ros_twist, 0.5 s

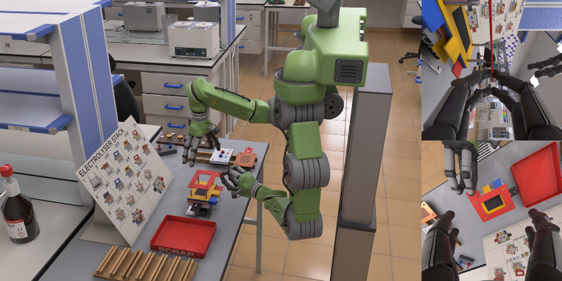R 448 -52 236, 0 0 -100, 42 91 0, 126, tips 18 -74 147, 18 74 147, -18 73 147, -18 -74 147. L 368 -100 129, 85 -52 -1, 0 -2 100, 0, tips 19 6 146, 18 -6 146, -18 -5 145, -18 4 145. Base. Camera -21 1324 1076, 26 -84 -48, -96 -28 -4

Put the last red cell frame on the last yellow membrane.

right_twist: {linear: {x: 0.000, y: 0.000, z: 0.000}, angular: {x: 0.00, y: 0.00, z: 0.00}}
right_gripper: {position: 0.126}
right_thumb: {thumb_x: 0.000, thumb_y: 0.000, thumb_z: 0.000}
right_index: {index_x: 0.000, index_y: 0.000, index_z: 0.000}
right_middle: {middle_x: 0.000, middle_y: 0.000, middle_z: 0.000}
right_ring: {ring_x: 0.000, ring_y: 0.000, ring_z: 0.000}
left_twist: {linear: {x: 0.011, y: -0.006, z: -0.027}, angular: {x: 0.01, y: 0.00, z: 0.00}}
left_gripper: {position: 0.000}
left_thumb: {thumb_x: 0.000, thumb_y: 0.000, thumb_z: 0.000}
left_index: {index_x: 0.000, index_y: 0.000, index_z: 0.000}
left_middle: {middle_x: 0.000, middle_y: 0.000, middle_z: 0.000}
left_ring: {ring_x: 0.000, ring_y: 0.000, ring_z: 0.000}
cmd_vel: {linear: {x: 0.000, y: 0.000}, angular: {z: 0.000}}
